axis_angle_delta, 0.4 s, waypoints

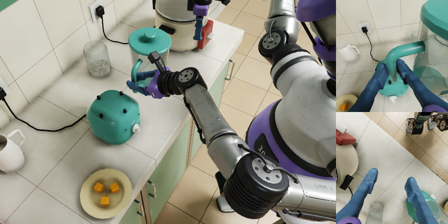R 244 -467 272, 0 0 -100, 38 93 0, 56. L 514 -268 281, 65 -63 -43, -65 -75 10, 15. Camera 566 348 948, -15 -58 -80, -97 24 0

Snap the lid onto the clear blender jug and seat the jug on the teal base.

right position: 0.0 0.0 0.0
left position: 10.7 2.3 -0.2; rotation: -0.95 0.18 0.25 0.7; gripper: 0.0
